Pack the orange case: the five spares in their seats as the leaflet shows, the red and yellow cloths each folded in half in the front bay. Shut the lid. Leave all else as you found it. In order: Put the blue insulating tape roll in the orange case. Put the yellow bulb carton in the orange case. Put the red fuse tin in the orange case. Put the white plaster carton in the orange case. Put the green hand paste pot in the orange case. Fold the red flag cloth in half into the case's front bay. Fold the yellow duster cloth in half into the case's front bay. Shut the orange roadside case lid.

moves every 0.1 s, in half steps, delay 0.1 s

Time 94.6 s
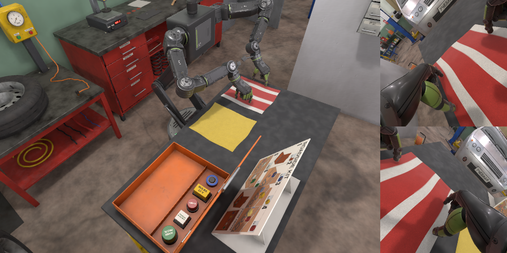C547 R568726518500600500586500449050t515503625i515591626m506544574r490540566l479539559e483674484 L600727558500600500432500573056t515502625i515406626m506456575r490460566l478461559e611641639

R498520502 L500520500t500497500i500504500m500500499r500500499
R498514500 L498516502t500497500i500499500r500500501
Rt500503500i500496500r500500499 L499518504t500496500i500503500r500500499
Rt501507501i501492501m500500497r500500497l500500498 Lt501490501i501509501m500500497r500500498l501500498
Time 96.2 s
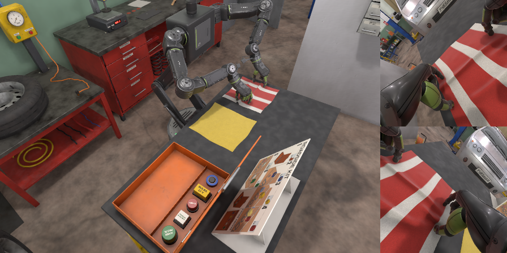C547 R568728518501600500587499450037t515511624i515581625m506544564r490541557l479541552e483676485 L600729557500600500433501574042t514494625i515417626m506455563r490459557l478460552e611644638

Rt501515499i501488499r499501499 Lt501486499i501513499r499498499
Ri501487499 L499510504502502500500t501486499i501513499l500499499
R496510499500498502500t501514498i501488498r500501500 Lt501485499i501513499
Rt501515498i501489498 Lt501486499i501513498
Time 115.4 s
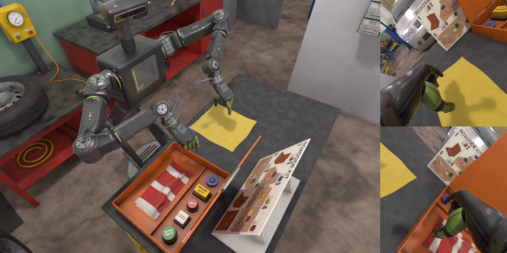C547 R488698413500600500589500455053t515500625i515593625m506543574r490541566l479539559e401658382 L533700473500600500432500573053t515500624i515407626m506456574r490460566l478460559e534625561

B499554498
B499549499
B499542500
B499536499
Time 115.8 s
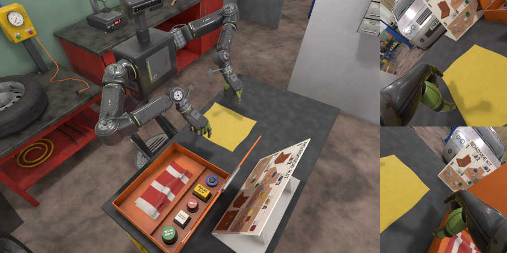C547 R502698432500600499589500454053t515500625i515593625m506543574r490541566l479539559e414658401 L546700491500600500432500573053t515500624i515407626m506456574r490460566l478460559e548625579

B499528499
B499521499
B500513500
hold
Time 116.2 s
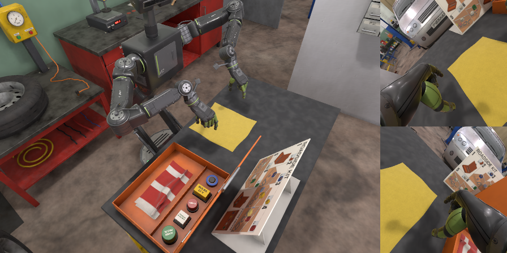C547 R509698442500600499589500454053t515500625i515593625m506543574r490541566l479539559e421658411 L554700501500600500432500573053t515500624i515407626m506456574r490460566l478460559e555625589

hold
hold
hold
hold
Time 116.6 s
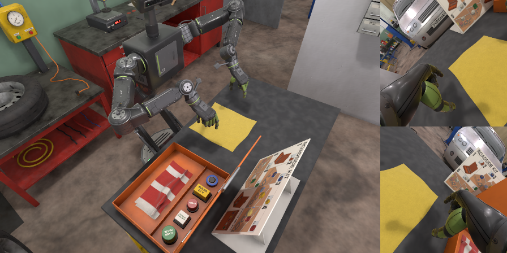C547 R510698443500600500589500454053t515500625i515593625m506543574r490541566l479539559e422658412 L554700502500600500432500573053t515500624i515407626m506456574r490460566l478460559e556625590

hold
R503512508 L497512496
R508530513500502500500 L492528489
R517554522500504500500 L487552480
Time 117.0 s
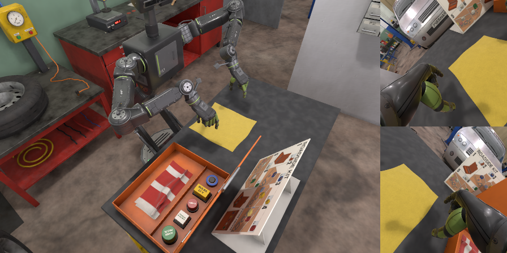C547 R510699444500600500589500454053t515500625i515593625m506543574r490541566l479539559e423658412 L554701502500600500432500573053t515500624i515407626m506456574r490460566l478460559e557626590

R523572529500506500500 L486568472
R525582533500506500500 L483578470e513542439
R523580531500506500500 L484574472
R516568524 L485562480
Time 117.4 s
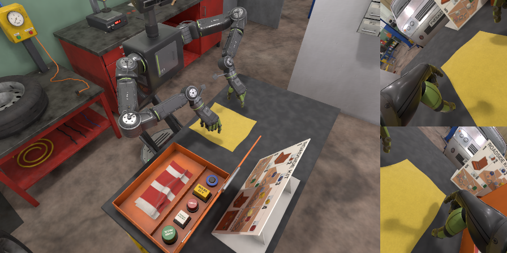C547 R515713449500600500587500451053t515500625i515593625m506543574r490541566l479539559e430666415 L552715496500600500432500573053t515500624i515407626m506456574r490460566l478460559e559633579

R509554517500502498500 L490548487498498500500
R503540510 L495536495
R499532504 L498528500
R498522500 L498520502
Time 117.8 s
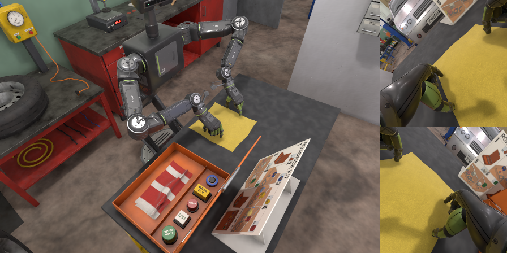C547 R518726453500600500586500449053t515500625i515593625m506543574r490541566l479539559e434673418 L550727493500600500432500573053t515500624i515407626m506456574r490460566l478460559e561641573

R498514500 L500512502e499504490
Rt500501500 L498510502e499502490
hold
hold
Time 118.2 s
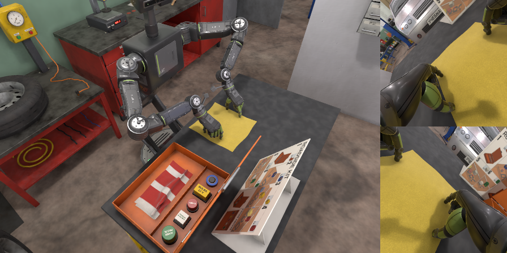C547 R518728453501600500586499449054t515500624i515593625m506543574r490541566l479539559e434674418 L550729493500600499432501573054t515500624i515407625m506456574r490460566l478460559e561642572

Lt501499501
Ri501500500 Lt501497501
Rt501506501i501494501r500500499 Lt501492501i501505501
Rt501512501i501489501m500500497r500500497l500500498 L498508502502502500500t501487501i501510501m500500497r500500497l501500498
Rt501515501i501486501 Lt501484501i501514501
R498508500500498502500m500500497r500500497l501500497 Lm500500497r500500497l501499497
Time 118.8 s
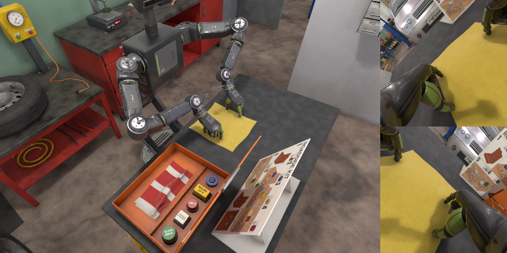C547 R518728453501600500586499449053t515500624i515592625m506543573r490541565l479539559e434674418 L550729493500600500432500573053t515500624i515408626m506456573r490460565l478460559e561642572

Rt501514500i501488500m500500497r500500497 L499510504m500500497r500500497
Rt500512500i501489500m500500497l501500498 L499510504500502500500t501488500m500500497l501500498
R496510501500498502500t500512500i501489500m500500497r500500497l500500498 Lm500500497r500500497l500500498
Rt500513499i501488499m500500497l500500498 Lm500500497l500500498
